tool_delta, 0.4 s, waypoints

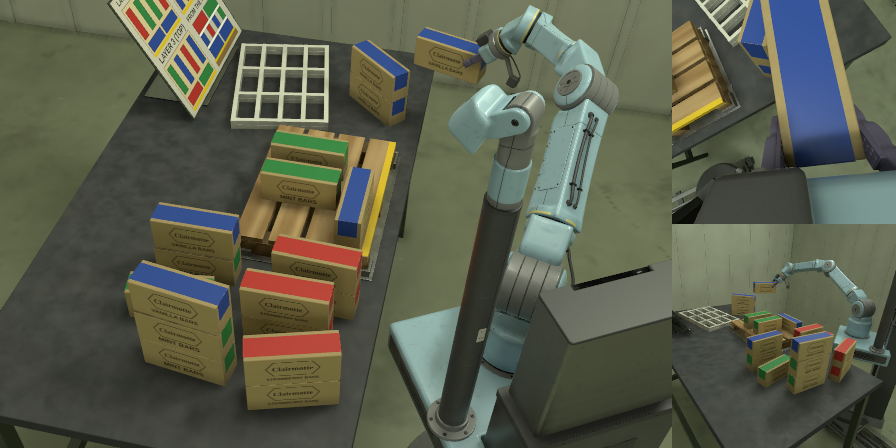R 356 1126 1689, -61 72 34, 49 0 87, 57. Base. Camera 2072, 2 71 70, 100 -3 0

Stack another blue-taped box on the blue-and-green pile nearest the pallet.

R555348505505478495491 B500500500
